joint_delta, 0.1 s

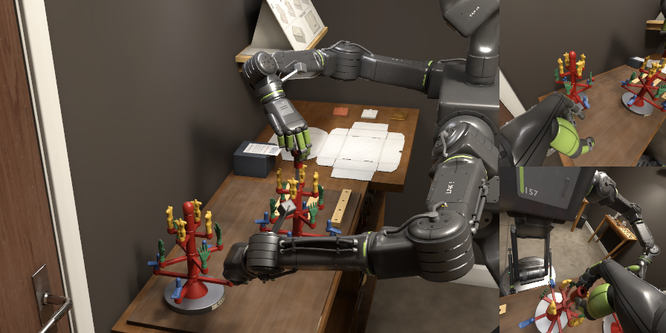R joints 95 12 -84 72 129 -94 -68, 415 21 285, -9 -11 -99, -71 71 -1, 14, tips 15 32 124, 24 62 125, 6 61 125, -11 43 56, -22 42 51. L joints 42 87 -57 97 135 -48 -21, 414 353 165, -19 -58 -79, -95 31 0, 23, tips 15 -20 125, 15 -73 125, 7 -43 74, -10 -41 66, -22 -39 60. Torso joints 448. Base. Camera 82 1457 926, 27 -87 -42, -96 -29 -3

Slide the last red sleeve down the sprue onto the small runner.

R490495509485503489466486t501512496i498493498m500494498r500500500l500500500 L500500500500499500501501t500500500i501501500m500499500r500500500l501500499 B500500500
